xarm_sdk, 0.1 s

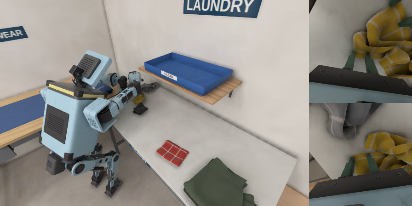R 646 -72 14, 0 0 -100, -41 -91 0, 36. L 517 -45 14, 2 0 -100, 23 -97 0, 29. Base. Camera -397 -951 860, 68 43 -59, 50 -87 -6
right.set_servo_cartesian([645.6, -72.0, 13.6, 179.8, 0.0, -24.4])
right.set_gripper_position(279)
left.set_servo_cartesian([517.1, -44.6, 13.6, 179.8, -1.3, 13.6])
left.set_gripper_position(224)
base.move(0.0, 0.0, 0.0)

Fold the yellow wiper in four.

right.set_servo_cartesian([645.6, -72.2, 8.7, 179.8, 0.1, -24.4])
right.set_gripper_position(217)
left.set_servo_cartesian([517.4, -44.5, 8.6, 179.8, -1.2, 13.6])
left.set_gripper_position(214)
base.move(0.1, -0.1, 0.0)
